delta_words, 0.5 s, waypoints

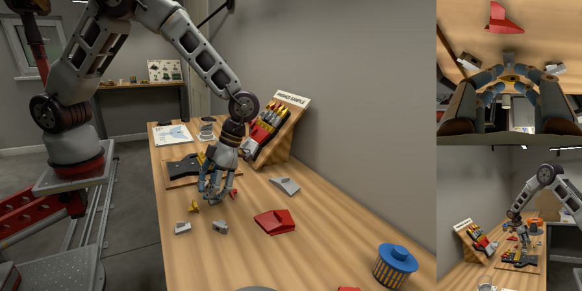R -23 365 472, -34 93 -16, 42 -1 -91, 16, tips 18 -16 146, 18 16 146, -18 16 147, -18 -16 146. Base. Camera 409, 0 43 91, 100 0 0

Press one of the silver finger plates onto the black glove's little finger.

R down 5 cw 1 close 16t500508500i500491500m500490500r500508500 B500501500
